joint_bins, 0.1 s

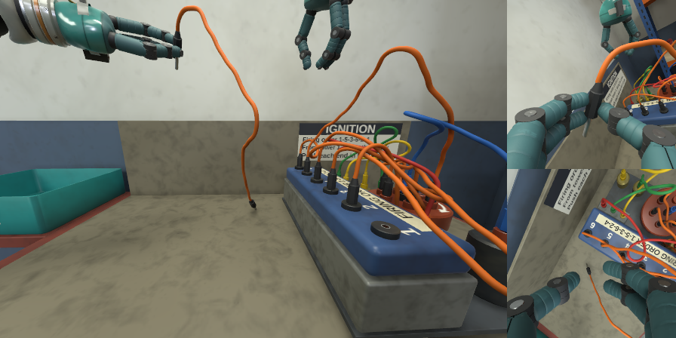R joints 131 51 -96 63 -68 89 6, 603 -174 1214, 27 -1 -96, -83 -52 -23, 25, tips 0 -21 145, 12 20 147, -12 20 146. L joints 60 63 -24 99 125 -34 15, 579 120 1220, 45 -89 -1, -74 -37 -56, 9, tips 0 15 145, 12 -10 146, -12 -12 146. Torso joints 469. Base. Head -4 13. Camera 200 -7 1071, 97 -7 -23, -7 -100 0

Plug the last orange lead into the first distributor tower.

125 113 130 113 136 137 137 52 128 128 128 128 128 128 128 128 128 134 129 128 125 128 125 133 0 128 128 128 128 128 128 128 128 128 128 128 128 128 128 128
